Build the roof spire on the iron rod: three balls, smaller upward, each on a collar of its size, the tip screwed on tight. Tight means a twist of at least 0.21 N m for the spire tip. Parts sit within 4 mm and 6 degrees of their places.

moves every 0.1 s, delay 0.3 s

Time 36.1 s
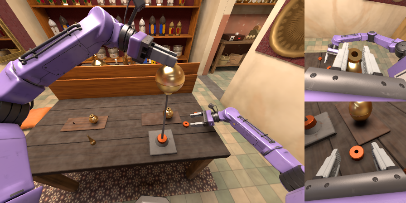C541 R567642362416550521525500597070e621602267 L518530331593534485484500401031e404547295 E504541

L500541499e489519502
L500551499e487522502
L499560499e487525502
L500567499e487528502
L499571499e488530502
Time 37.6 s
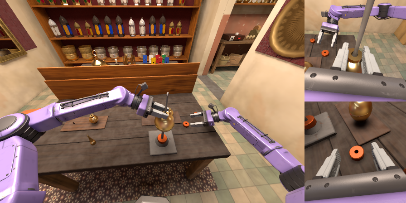C541 R567642362416550521525500597070e621602267 L519594331593534485484500401031e394576298 E504541

L500526500
L500518500e501513500
L500511500e501510500
Le499506499
hold
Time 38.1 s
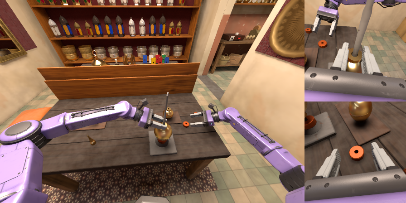C541 R568642362416550521525500597070e621602267 L519612331593534485484500401031e395582298 E504541

hold
hold
L500501499500500500531
hold
hold
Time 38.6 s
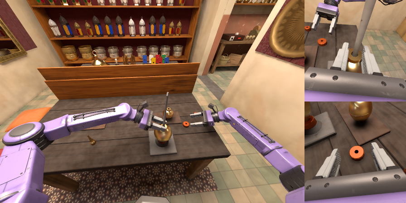C541 R568642362416550521525500597070e621602267 L519614331593534485484500401031e395584298 E504541

hold
R497504501 L494498501
R491513502 L483496503
R485522503 L468492505
R482527503 L452490508500499500500
R482526504 L440491511500496500500
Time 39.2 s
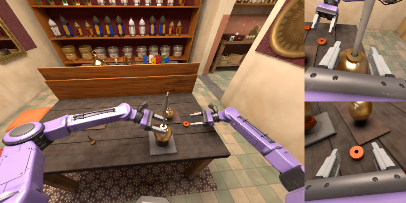C541 R567642362416550522525500597070e621603267 L518614331593534485484500401062e394584297 E504541

R484522503 L432496514500491500500e462497458
R488516503500500500500 L429501515500487500491e462500452
R492510501 L427505517500485500500e464501449
L426507517500483500500e468499448
L425508518500483500500e473499449
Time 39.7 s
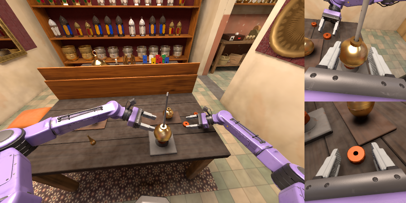C541 R561651363416550521525500597070e617606270 L499611334594534490489500401059e382582285 E504541

L425509518500482501500
L425508518500482501500
L424508518500482500500
L424508518500482500500
L424508518500482500500
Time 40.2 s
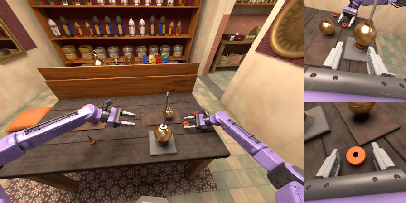C541 R560653363416550521524500597070e617607270 L472614341593534511511500401053e371582266 E504541

L424508518500482500500
L424508518500482500500
L423509518500482500500
L423508518500482500500
L423508518500482500500
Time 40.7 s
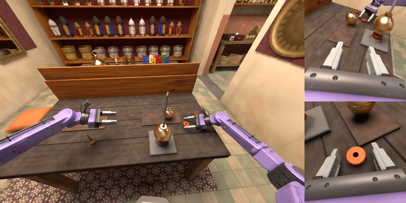C541 R560653363416550521524500597070e617607270 L444617348588534532534500406053e368580252 E504541

L423508518500482500500
L423508518500481500500
L424510518500481501500
L426512518500482501500
L439515518500484500500
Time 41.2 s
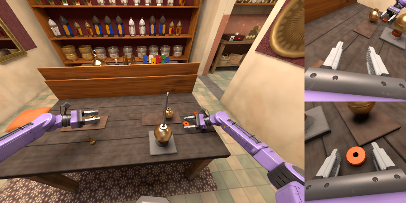C541 R560653363416550521524500597070e617607270 L415620355579534551554500416053e367580245 E504541

L460520518500489500500
L480520515500493500500
hold
L498508505
hold
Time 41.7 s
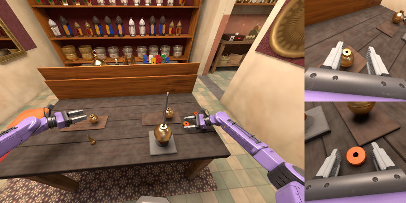C541 R560653363416550521525500597070e617607271 L392625362567534566570500429053e367581247 E504541

hold
hold
R500500500500500500460
R500500500500500500460
R500500500500500500460 L500499500
